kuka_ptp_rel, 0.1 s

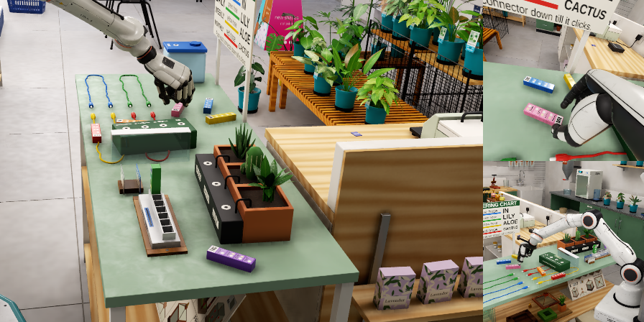R joints -1 43 79 -40 25 70, 871 7 55, 22 26 -94, 75 -66 0, 23, tips 21 35 176, 21 98 178, 9 61 105, -14 57 94, -30 56 85. Torso joints 505. Base. Camera -147 -1754 773, 54 73 -41, 82 -57 7

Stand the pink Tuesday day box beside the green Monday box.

PTP_REL {A1 -0.01, A2 0.62, A3 -0.03, A4 -0.77, A5 -0.56, A6 1.12}
GRIP(23.2)
